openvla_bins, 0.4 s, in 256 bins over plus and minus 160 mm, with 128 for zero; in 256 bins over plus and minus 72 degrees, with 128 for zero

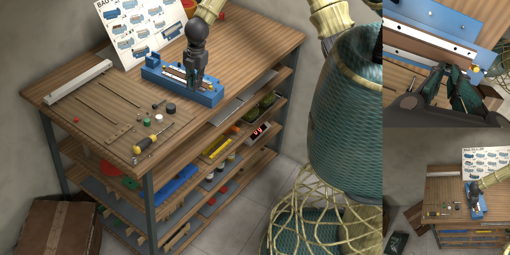R 12 -168 1875, -3 74 67, 86 36 -36, 15. Base. Camera 1276, 0 -71 -70

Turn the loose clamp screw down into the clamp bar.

133 129 127 128 71 71 35 128 128 128
